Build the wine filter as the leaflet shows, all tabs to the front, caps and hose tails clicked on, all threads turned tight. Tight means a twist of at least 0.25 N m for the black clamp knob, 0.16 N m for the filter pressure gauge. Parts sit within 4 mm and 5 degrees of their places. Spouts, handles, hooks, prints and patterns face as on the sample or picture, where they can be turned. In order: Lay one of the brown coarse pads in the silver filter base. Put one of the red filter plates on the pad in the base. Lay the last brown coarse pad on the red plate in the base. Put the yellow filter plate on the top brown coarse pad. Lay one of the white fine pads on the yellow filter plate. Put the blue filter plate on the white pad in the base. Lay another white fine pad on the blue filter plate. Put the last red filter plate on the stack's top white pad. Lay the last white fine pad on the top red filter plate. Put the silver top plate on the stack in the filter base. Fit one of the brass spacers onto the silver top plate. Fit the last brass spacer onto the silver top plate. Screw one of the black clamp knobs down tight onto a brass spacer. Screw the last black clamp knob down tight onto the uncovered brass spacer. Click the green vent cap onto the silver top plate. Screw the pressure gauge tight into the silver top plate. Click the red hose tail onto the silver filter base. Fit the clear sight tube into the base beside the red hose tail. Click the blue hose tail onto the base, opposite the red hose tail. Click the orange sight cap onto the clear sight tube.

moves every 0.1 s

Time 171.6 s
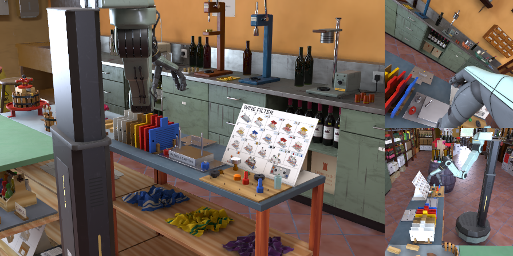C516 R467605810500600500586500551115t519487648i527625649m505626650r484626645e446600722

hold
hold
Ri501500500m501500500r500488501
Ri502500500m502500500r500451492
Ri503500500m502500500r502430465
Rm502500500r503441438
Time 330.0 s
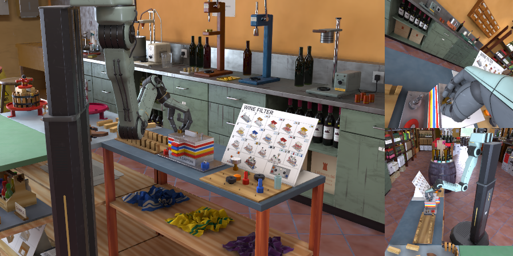C516 R482657818505600496598496519018t520535649i531569650m508574650r487551568e434631732

R500488500t500491500i500513500m500509500r500498505
R500480500i500513500m500509500r500497508
R502476498t500497500r500498508
R511480486500498500500t500501500r500499506
R521489473500497500500r500500504
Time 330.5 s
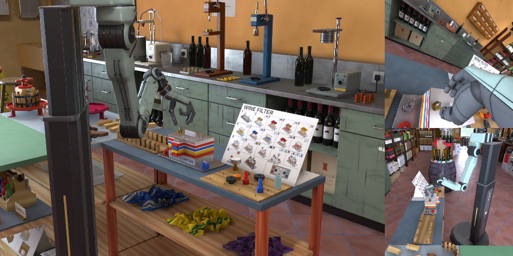C516 R485646814505600496598496521037t520528649i531583650m508584650r487548578e435631733

R530495463500497500500i499500500
R534499458500497500500m501500500
R535502456500496500500
R536504455501496500500
R537505455501496500500
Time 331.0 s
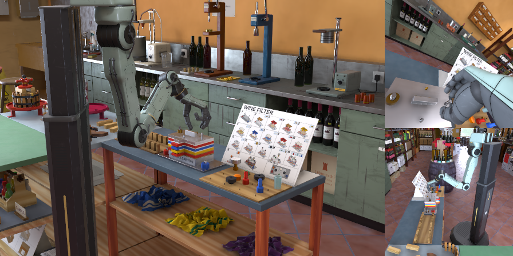C516 R503647791504600498596497528036t520529649i530583650m509584650r487548579e436635717

R536506455500496499500
R535507456500496499500
R534508457500496499500
R534510457500496499500
R534511458501496499500
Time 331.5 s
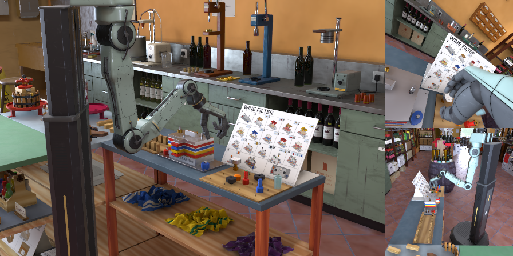C516 R522652766504600499593496536036t520529649i530583650m509584650r487548579e434636706

R534511458501497500500
R534512458500497500500
R535514457500496499500
R535515457500496499500
R535515457500496499500
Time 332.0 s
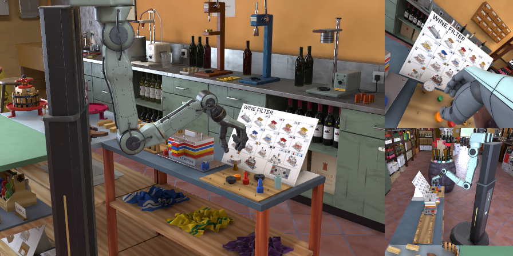C516 R541659742504600501590496543036t520529649i530583650m509584650r487548579e436636703

R535517457500497499500
R534518458500497500500
R532518459500496500500
R530518463500497499500
R526517467500498499500
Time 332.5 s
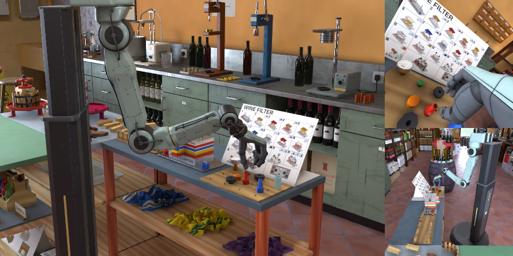C516 R558669720504600503587495549036t520529649i530583650m509584650r487548579e448634700

R521518473500498499500
R517520479500498499500
R511519487
R504516495
R500510500
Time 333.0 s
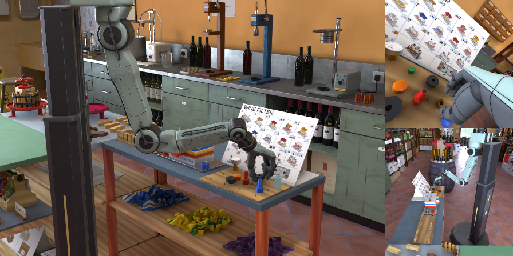C516 R565679712504600503586495551036t520529649i530583650m509584650r487548579e454633698

hold
hold
hold
hold
R501504500
R501508501
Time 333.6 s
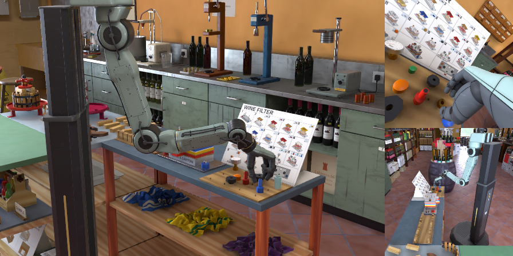C516 R565680712505600503586494551036t520529649i530583650m509584650r487548579e453633698

R501513501
R501515501
R500512500
R500507500
hold
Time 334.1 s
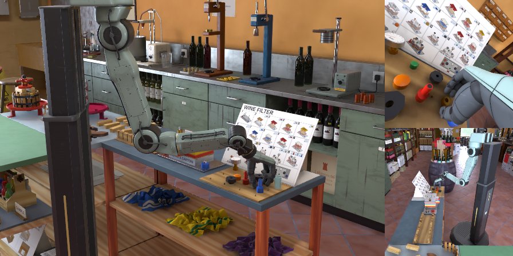C516 R565686712505600503586494551036t520529649i530583650m509584650r487548579e453633698

R499501500
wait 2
R500501500t500501500m500498500
Rt500504500i500496500m500495500
Rm500495500
Rt500504500i500496500m500495500
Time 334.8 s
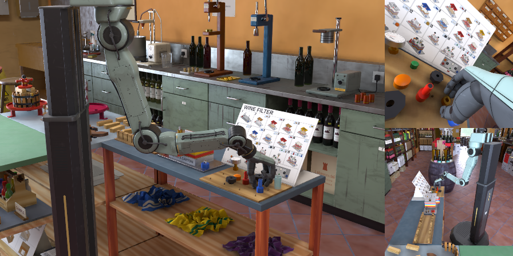C516 R565686712505600503586495551030t519531649i530580650m509580650r487548579e453633698

Rt500504500i500496500m500495500
Rt500504500i500496500m500495500
Rt500505500i500496500m500495500
Rt500505500i500496500m500494500
Rt500505500i500496500m500494500
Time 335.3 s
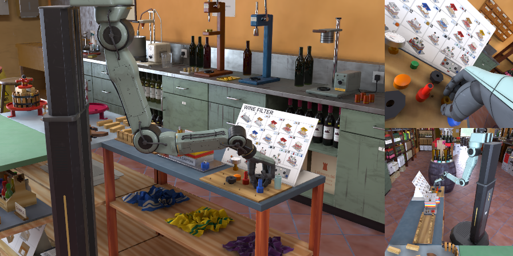C516 R565686712505600503586495551019t519536649i530575650m509572650r487548579e453633698

Rt500505500i500496500m500494500
Rt500502499i501500500m500498499
Rt500508498i500498499m499497498r500500499
Rt501514496i499496498m499495497r500500496
Rt501517495i498493498m499493497
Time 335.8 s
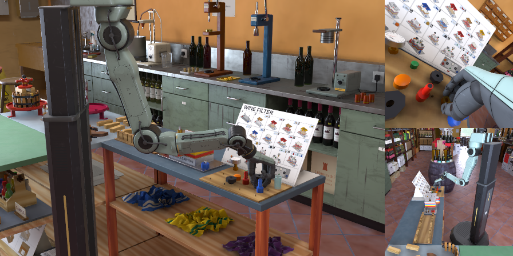C516 R565686712505600503586495551015t520538649i531573650m508569650r487548578e453633698

R500500500m500493497r500500496
R500494500m500492497r500500497
R500487501i499492498r500500497
R497477507500501500500r500501497
R492469516500503500500
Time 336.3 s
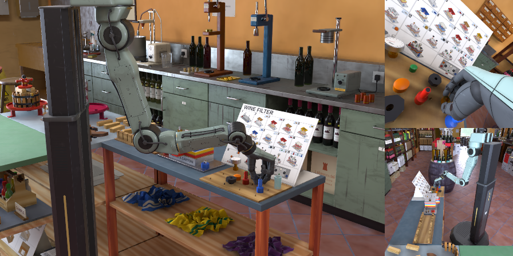C516 R565680713505600503586495550013t520539648i531573650m508569650r487549572e453633698

R485467527500506500500r500501497
R478468535500507501500
R471473540500508501500r500501497
R468478543500509500500
R465482544500508500500
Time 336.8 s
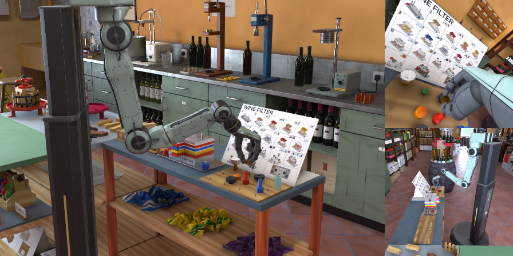C516 R554666730505600502592495539013t520539648i531572650m508569650r487550568e442635703

R464483544500508501500r500501499
R465485543501508501500
R466486542501508500500
R465486541500508501500
R466484542500508501500
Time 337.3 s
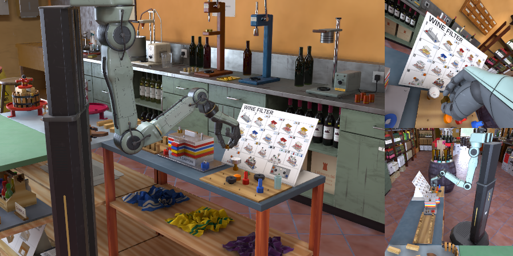C516 R535657754506600501597494524013t520539648i531572650m508569650r487551567e434636704

R467483542501507501500
R468483542501507501500
R469483541500508501500
R470483539500507501500
R472487535500506501500
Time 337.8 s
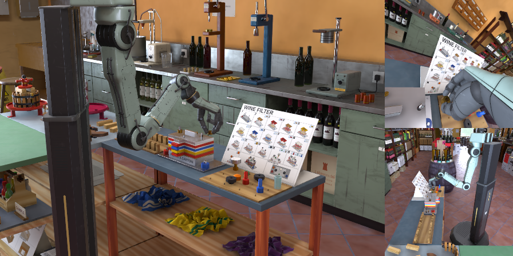C516 R515646779506600500600494507013t520539648i531572650m508569650r487551567e437635713

R476492531500506501500
R484500521
R493508509500501501500
R499509501
hold
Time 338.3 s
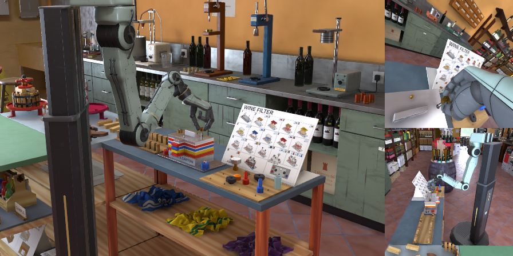C516 R508647789506600500600494501013t520539648i531572650m508569650r487551567e438634719

hold
R500500500
hold
hold
R499502499501500498500
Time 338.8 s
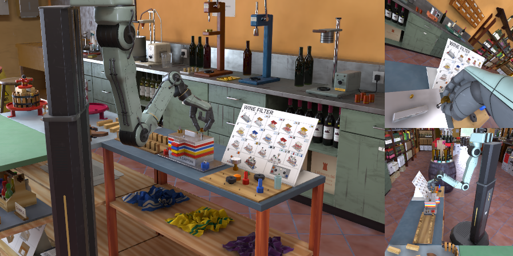C516 R508647789505600500600495501013t520539648i531572650m508569650r487551567e438634719

R498505499501500497500
R498506499501500498500
R499505500
R500504500
R501504500
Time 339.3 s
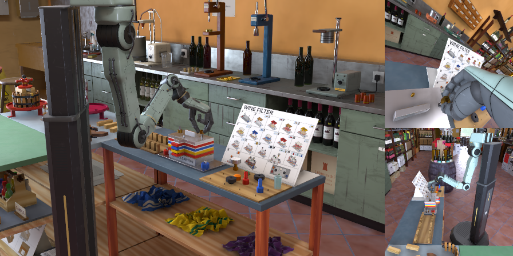C516 R507650788508600501600492501013t520539648i531572650m508569650r487551567e436635716

hold
Rt500514496i498492497
hold
hold
R500503500
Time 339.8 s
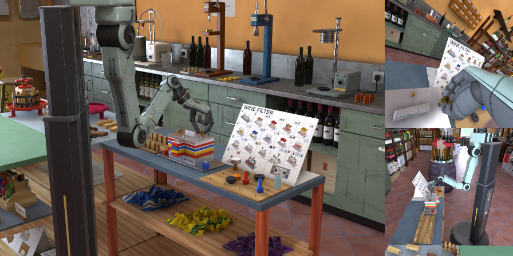C516 R508650788508600501600492501013t520538649i530572650m508569650r487551567e436635716

R500507500
R499510500
R499511500
R500510499499500500500
R500509499
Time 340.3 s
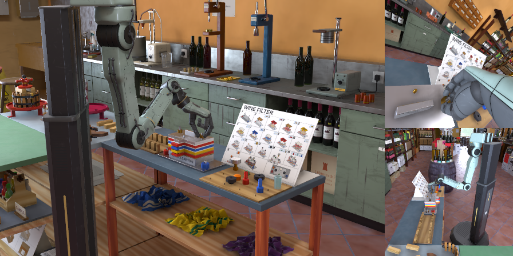C516 R507655788508600501600492501013t520538649i530572650m508569650r487551567e435635714

R500505500
hold
hold
Rt500507498i500496499m500496498
R500499500t499500500i500499500m500499500
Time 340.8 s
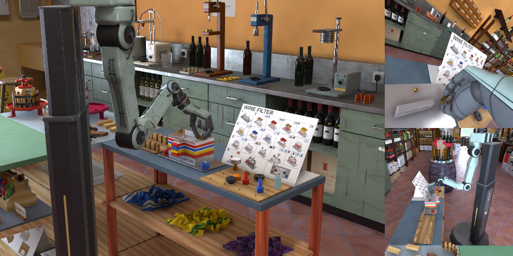C516 R507657788508600500600492501014t520538649i530572650m508569650r487551567e435635714

Rt500499500i500501500m500501500
hold
Rt500500499i499501500m500501500
R500499500t500499500i500501500m500501500
R500495500t500495500i500505500m500506500r500500501
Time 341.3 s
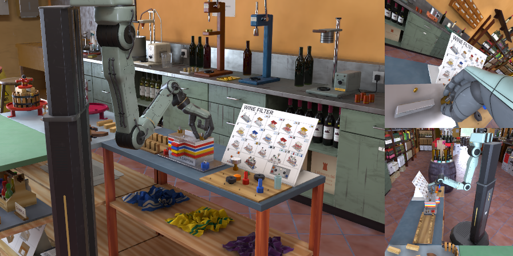C516 R507656788508600500600492501019t519535649i530575650m508571651r487551567e435635714

R500489500t500492500i500510499m500513499r500498506
R500481500t500490500i500511500m500514499
R502477498500499500500t500490500i500511500m500513500r500499506
R511485489500495500500t500490500i500510500m500510500r500499506
R522497479500491500500i500507500m500507500r500499506
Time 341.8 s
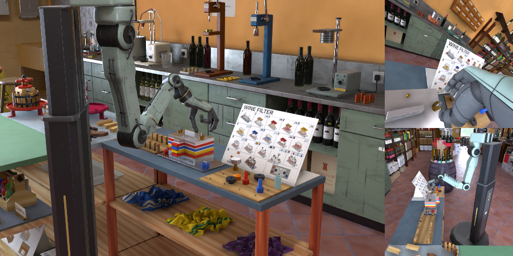C516 R511648785508600501599492507051t519521649i530591650m508591650r487549577e436635715

R530507471500488501500
R534513468499486501500t500499500
R535514467500486500500r500500501
R534515468500486500500
R534514468500486500500
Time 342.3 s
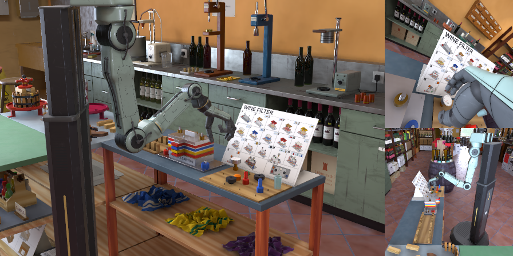C516 R529655768505600502594494533055t519519649i530593650m508593650r487548580e436636707

R535514467500486500500
R535515467500486500500
R536515466499485500500
R538515465499485499500
R539516464500485500500
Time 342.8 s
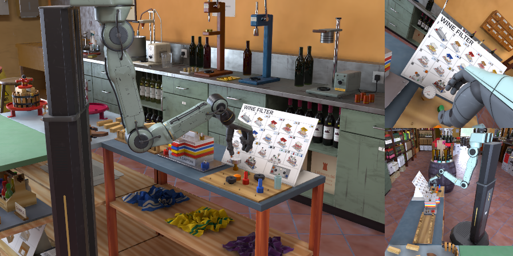C516 R547662751504600503583495556055t519519649i530593650m508593650r487548580e444635705

R538516464500484500500
R536514466499485500500
R532514470499487500500
R525516477499490500500
R517517483499493500500
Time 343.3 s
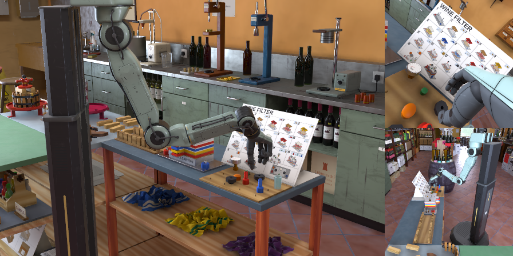C516 R565671733502600503566496575055t519519649i530593650m508593650r487548580e463630702

R508516491
R502513498
hold
R500502500
R500500500
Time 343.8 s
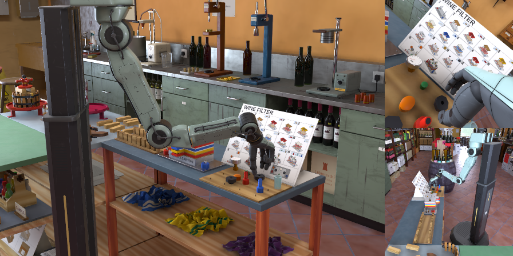C516 R567677731502600503564497577055t519519649i530593650m508593650r487548580e465629701

hold
hold
R500501500
R500505501
R500509501
R500514501
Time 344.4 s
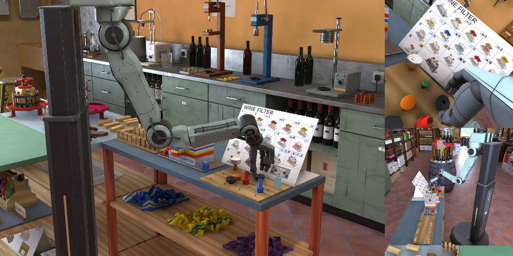C516 R567679731502600503564497577055t519519649i530593650m508593650r487548580e465629701

R500517501
R500513500
R500508500
hold
R500501500
